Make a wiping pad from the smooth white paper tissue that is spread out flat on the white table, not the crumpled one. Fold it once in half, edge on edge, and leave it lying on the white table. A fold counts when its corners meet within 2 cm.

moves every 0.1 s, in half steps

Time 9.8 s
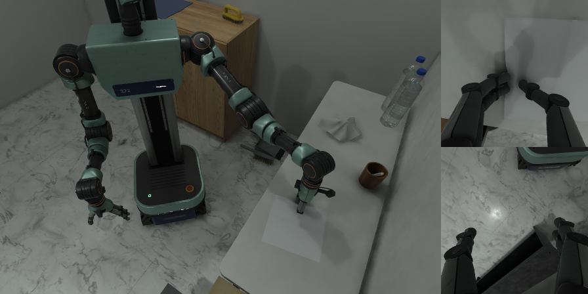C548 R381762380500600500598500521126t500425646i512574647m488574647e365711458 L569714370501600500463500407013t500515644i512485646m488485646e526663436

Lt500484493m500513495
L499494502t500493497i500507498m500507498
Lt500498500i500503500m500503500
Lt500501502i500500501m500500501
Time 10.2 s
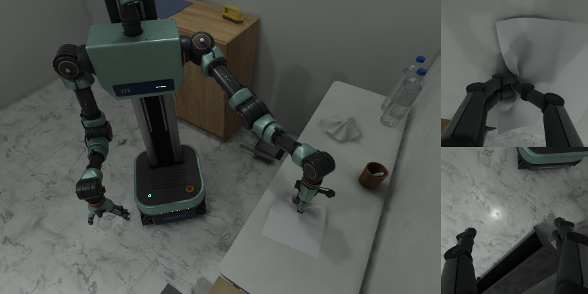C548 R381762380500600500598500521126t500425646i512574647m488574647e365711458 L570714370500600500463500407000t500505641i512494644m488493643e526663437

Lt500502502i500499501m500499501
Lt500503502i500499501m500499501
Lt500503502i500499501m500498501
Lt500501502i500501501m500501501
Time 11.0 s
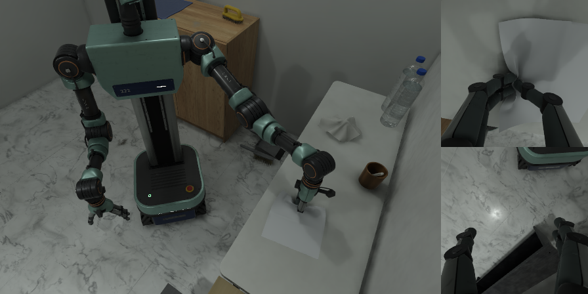C548 R381762380500600500598500521126t500425646i512574647m488574647e365711458 L570713370500600500463500407000t500507644i512494646m488493645e526663436

hold
hold
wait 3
R497496501 L496496503
R497486501e499486497 L496486503e500486500
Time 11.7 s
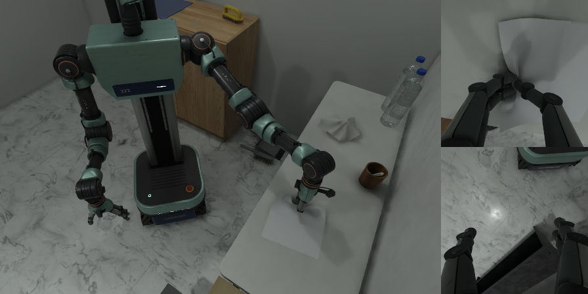C548 R381762380500600500598500521126t500425646i512574647m488574647e365711458 L569713370500600500463500407000t500508644i512494646m488494645e526663437

R499470502e501468498 L499468502e501466498
R499454502e501458498 L499452502e501454498
R499444502e502456496 L498442504e501452498
R500448500e500458496 L498446504e501454498
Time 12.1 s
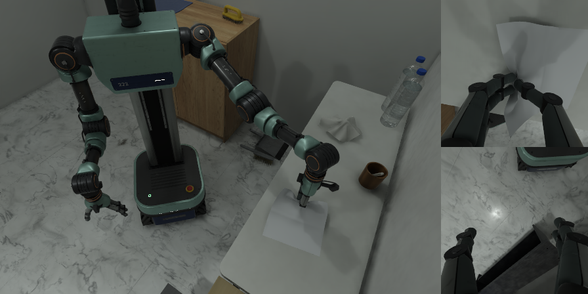C548 R381753381500600500598500521126t500425646i512574647m488574647e365704458 L569705370500600500463500407000t500508645i512494646m488494645e526655437

R500456500e502458496 L499454502e499454497
R499460502e501458498 L497458501e499456497
R499460502e499458497 L497460501e499456497
R497458501e499458497 L496456503e499456497
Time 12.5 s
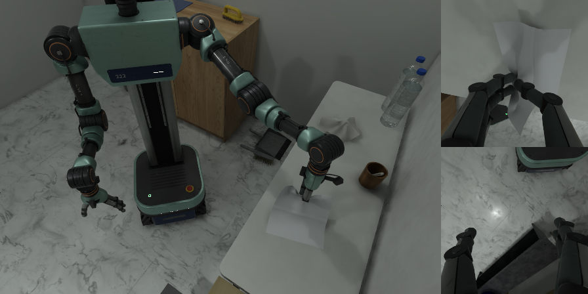C548 R381743380500600500598500521126t500425646i512574647m488574647e365695458 L570694370500600500463500407000t500508645i512494646m488494645e527646437

R497462501e499458497 L496460503e499456497
R499474502e501462498 L498472504e498462499
hold
hold
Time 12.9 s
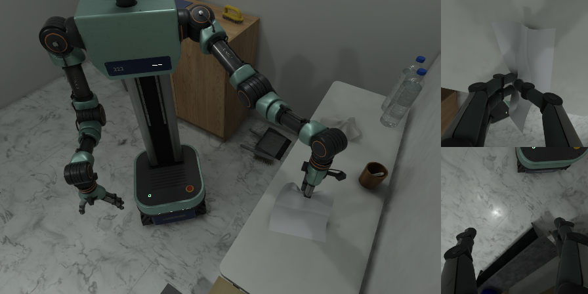C548 R381739381500600500598500521126t500425646i512574647m488574647e365687458 L570690370500600500463500407000t500508645i512494646m488494645e526639437

hold
L497496501
hold
hold
hold
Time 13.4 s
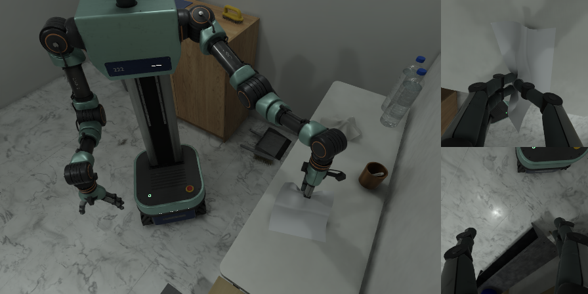C548 R381739380500600500598500521126t500425646i512574647m488574647e365688458 L569690370500600500463500407000t500508645i512494646m488494645e526639437

L506490511
L516484523503502499500
L526478534509510495500
L532472540514516493500
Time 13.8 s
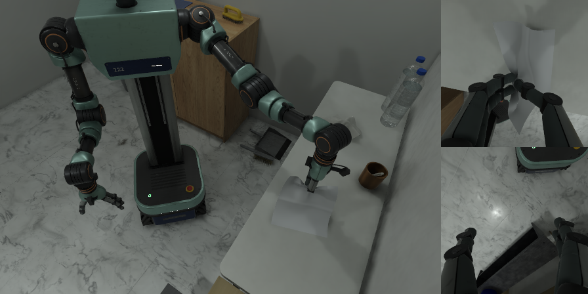C548 R381739380500600500598500521126t500425646i512574647m488574647e365688458 L574687375503600505459505409000t500508645i512494646m488494645e528639438

L532470540519520491500
L530470540523524489500
L528468540522526486500
L527466537522526486500
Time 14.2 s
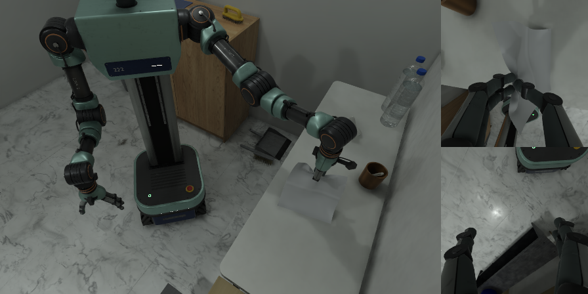C548 R381739380500600500598500521126t500425646i512574647m488574647e365688458 L580682382511598517446521418000t500508645i512494646m488494645e529636438

L526466534520524485500
L523462531518522486500
L516464527512516488500
L511470519508508493500
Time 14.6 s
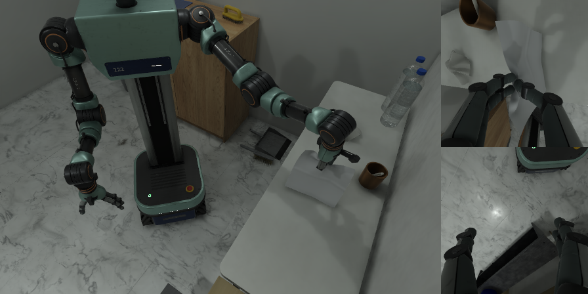C548 R381739380500600500598500521126t500425646i512574647m488574647e365688458 L586674389525593527437536432000t500508645i512494646m488494645e529638439

L504482511504504497500
hold
hold
hold
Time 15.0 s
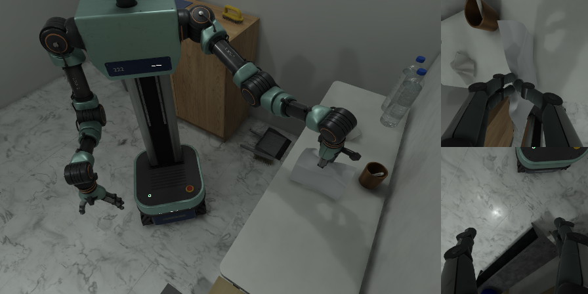C548 R381739380500600500598500521126t500425646i512574647m488574647e365688458 L587673390526593527436537433000t500508645i512494646m488494645e530638439

hold
hold
hold
hold
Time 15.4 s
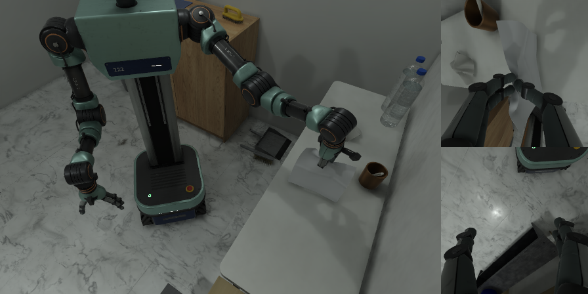C548 R381739380500600500598500521126t500425646i512574647m488574647e365688458 L587673390526593527436537433000t500508645i512494646m488494645e530638439

hold
hold
hold
hold
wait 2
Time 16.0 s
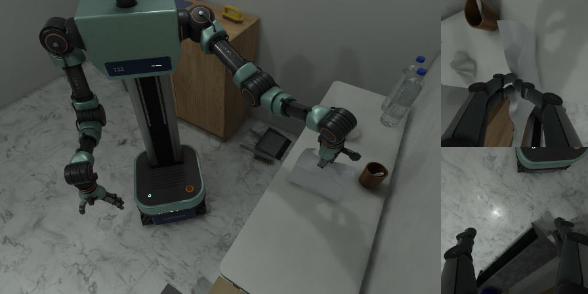C548 R381739380500600500598500521126t500425646i512574647m488574647e365688458 L587673390526593527436537433000t500508645i512494646m488494645e530638439

L487510490500506500500
L474522476500514500500
L462520464500518500500
L456506457500516500500
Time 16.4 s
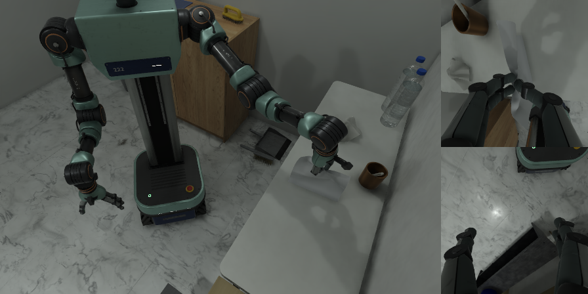C548 R381739380500600500598500521126t500425646i512574647m488574647e365688458 L582676385528593525431537438000t500508645i512494646m488494645e526640437

L451500453500512500500
L452500455498506499500
L457508460493502506500
L464520468490500513500
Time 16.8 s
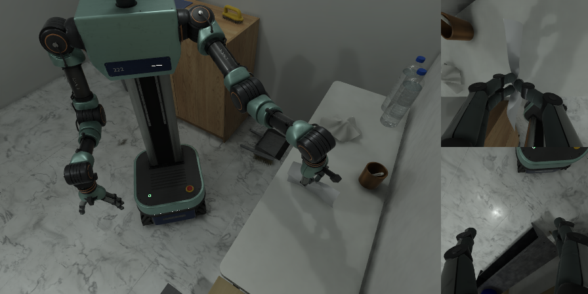C548 R381739380500600500598500521126t500425646i512574647m488574647e365688458 L572678374526594521426534441000t500508645i512494646m488494645e520638431

L481534480484500519500
L492544494481500522500
L500548504485500517500
L502540505491500509500
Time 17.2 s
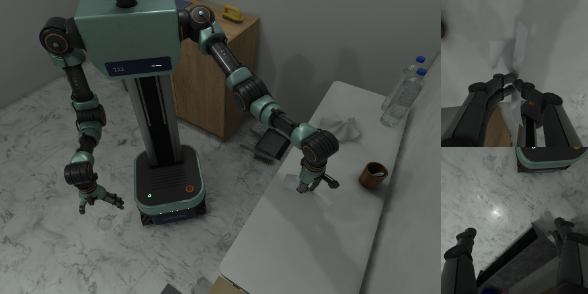C548 R381739381500600500598500521126t500425646i512574647m488574647e365688458 L570688372514598511423517439000t500508645i512494646m488494645e523640434

L498522504496500505500
hold
L499498502
hold
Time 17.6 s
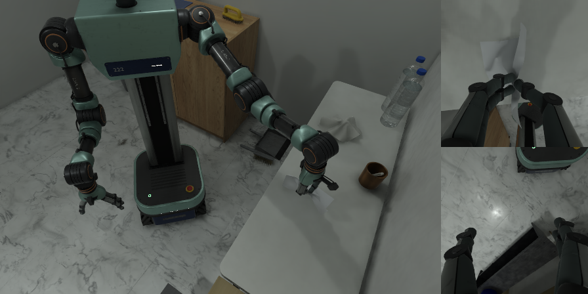C548 R381739380500600500598500521126t500425646i512574647m488574647e365688458 L570690372512599510423516438000t500508645i512494646m488494645e523641435

hold
hold
L496496503
hold
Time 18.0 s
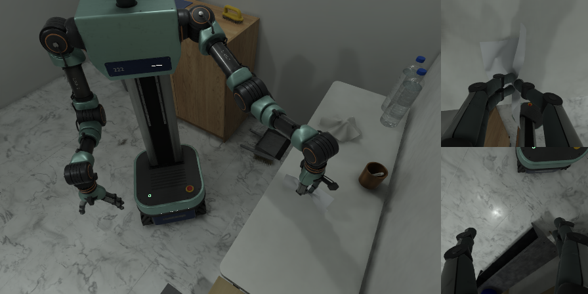C548 R381739380500600500598500521126t500425646i512574647m488574647e365688458 L570690372512599510423516438000t500508645i512494646m488494645e523641435

hold
hold
L507504514499496502500
L514512527496490505500
L520516534492484507500
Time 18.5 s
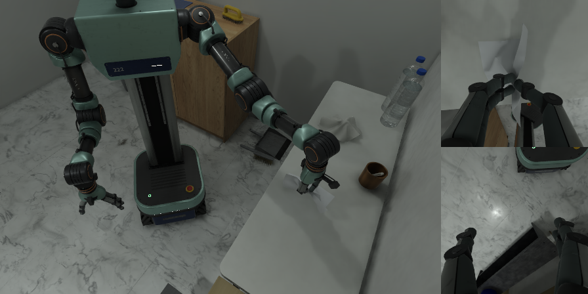C548 R381739380500600500598500521126t500425646i512574647m488574647e365688458 L572692374511599509425514436000t500508645i512494646m488494645e525643437

L521516534489480510500
L520516534489480510500
L517518530491482509500
L517522530492486507500
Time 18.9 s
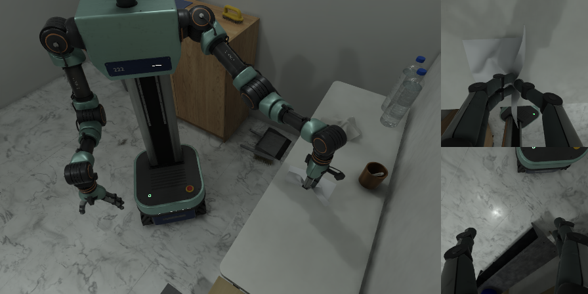C548 R381739381500600500598500521126t500425646i512574647m488574647e365688458 L576696381503600503434504425000t500508645i512494646m488494645e531646445

L516524527494490504500
L513526524496494503500
L508522517
L502514510
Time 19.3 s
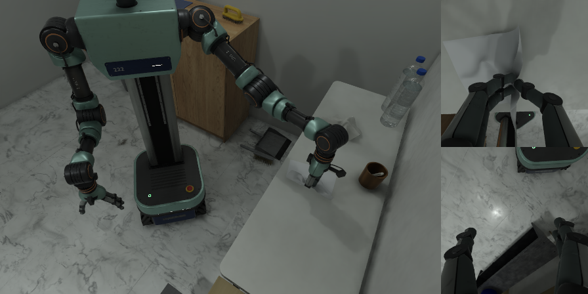C548 R381739381500600500598500521126t500425646i512574647m488574647e365688458 L579702386500600500438500422000t500508645i512494646m488494645e533649450

L500502504
hold
hold
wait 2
L497480501500496500500
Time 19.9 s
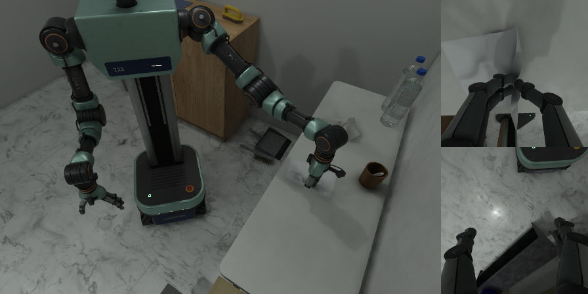C548 R381739380500600500598500521126t500425646i512574647m488574647e365688458 L580703386500600500438500422000t500508645i512494646m488494645e533649451

L498464499500494500500
L500454500500492500500
L500448500500490500500
L500446500500490500500
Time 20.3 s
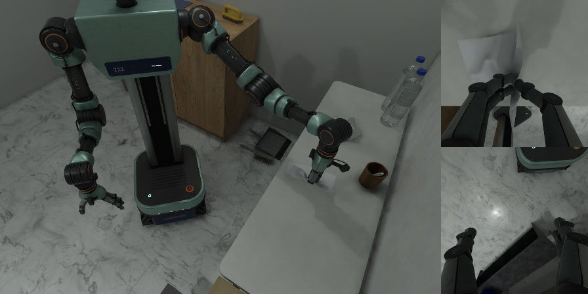C548 R381739380500600500598500521126t500425646i512574647m488574647e365688458 L580694385500600500443500418000t500508645i512494646m488494645e534647450

L499448497500492500500
L499446497500492500500
L500448500500490500500
L500452500500492500500
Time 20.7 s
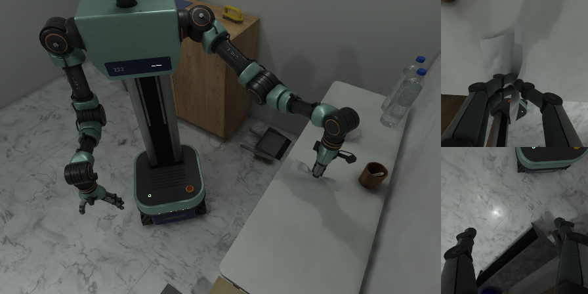C548 R381739380500600500598500521126t500425646i512574647m488574647e365688458 L580683385500600500448500414000t500508645i512494646m488494645e536643448

L500458500500494500500
L497476501
L497490501500498500500
hold
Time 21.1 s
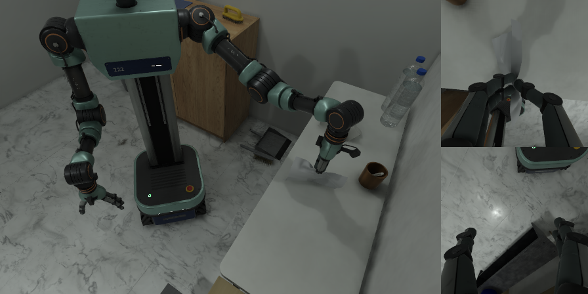C548 R381739380500600500598500521126t500425646i512574647m488574647e365688458 L580678384500600500451500413000t500508645i512494646m488494645e536641447

hold
hold
hold
L498510504
L498520504500498500500
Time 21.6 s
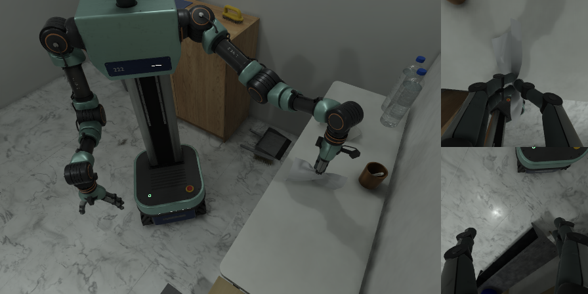C548 R381739380500600500598500521126t500425646i512574647m488574647e365688458 L581680385500600500451500413000t500508645i512494646m488494645e536641447

L498526504498494499500
L498528504497488501500
L497528505495482502500
L498526504493480501500
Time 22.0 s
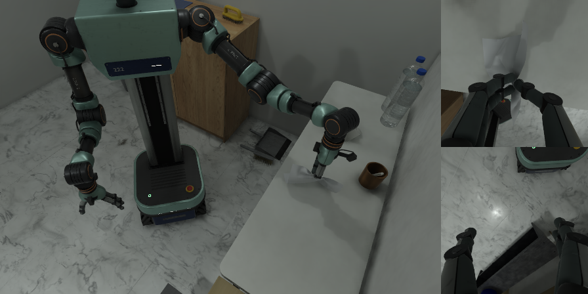C548 R381739380500600500598500521126t500425646i512574647m488574647e365688458 L581686385499600497460497408000t500508645i512494646m488494645e536644450

L497528505495480502500
L498526504495480502500
L498526504496484500500
L498522504497490501500
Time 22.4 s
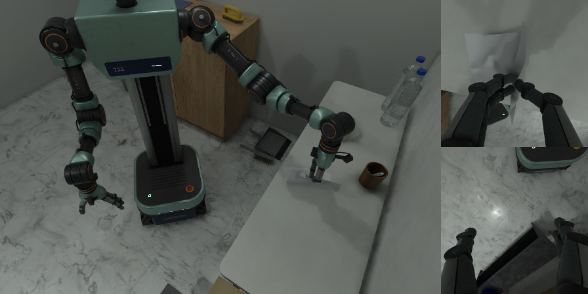C548 R381739380500600500598500521126t500425646i512574647m488574647e365688458 L581693385499600494473494404000t500508645i512494646m488494645e536647453

L498512504
hold
hold
hold
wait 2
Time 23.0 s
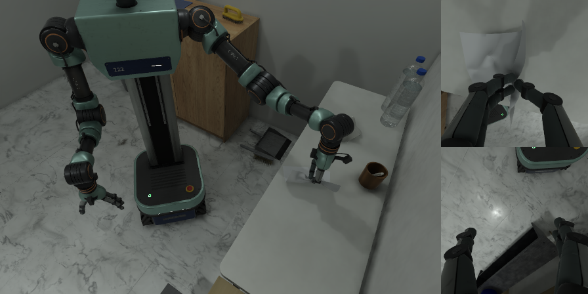C548 R381739380500600500598500521126t500425646i512574647m488574647e365688458 L581694385498600494474493404000t500508645i512494646m488494645e536648454

L497496501488498503500
L497494501475498506500
L499492502471498506500
L499490502468498507500
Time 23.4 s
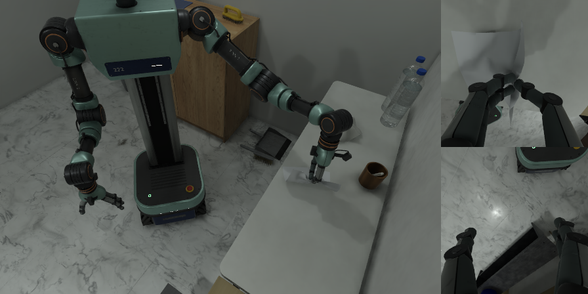C548 R381739380500600500598500521126t500425646i512574647m488574647e365688458 L581693385495598480475479405000t500508645i512494646m488494645e540650462

L497490501468498507500
L497492501468496507500
L498492499470496508500
L500492500470498508500
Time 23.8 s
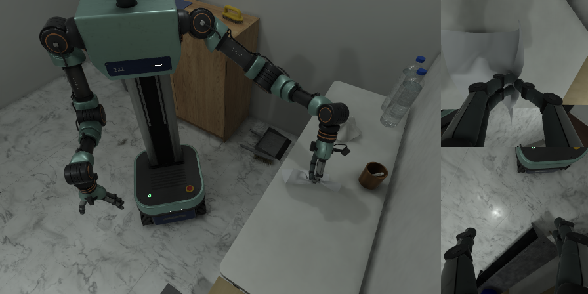C548 R381739381500600500598500521126t500425646i512574647m488574647e365688458 L580692384492591460479459411000t500508645i512494646m488494645e545651476

L497492501470498508500
L497494501470498508500
L497494501469498505500
L497492501469498505500
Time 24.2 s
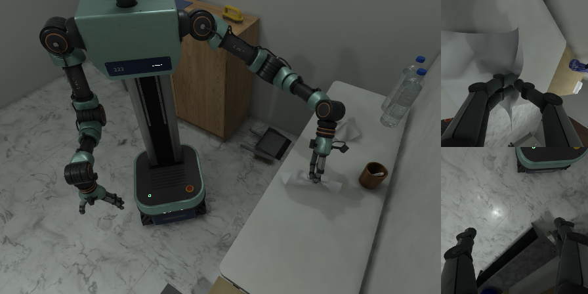C548 R381739380500600500598500521126t500425646i512574647m488574647e365688458 L580691383487578439483437424000t500508645i512494646m488494645e548649488

L497492501470498508500
L498494499472498507500
L498496499483498503500
hold
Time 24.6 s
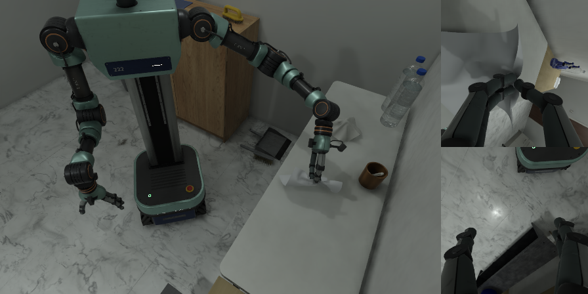C548 R381739381500600500598500521126t500425646i512574647m488574647e365688458 L580690383485565425487424436000t500508645i512494646m488494645e549647496

hold
hold
hold
hold
L498500514496498500500
